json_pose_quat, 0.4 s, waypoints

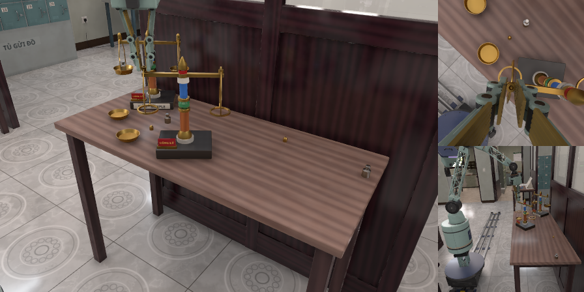R 724 -14 1059, 11 5 -99, 45 -89 0, 15. Base. Camera -106 -638 1365, 79 35 -50, 42 -91 2
{"arm": {"position": [0.724, -0.014, 1.059], "rotation": [0.012, -0.971, -0.230, -0.060], "gripper": 0.015}, "base": [0.000, 0.000, 0.000]}

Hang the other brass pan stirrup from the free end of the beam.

{"arm": {"position": [0.724, -0.014, 1.053], "rotation": [0.012, -0.971, -0.230, -0.058], "gripper": 0.009}}
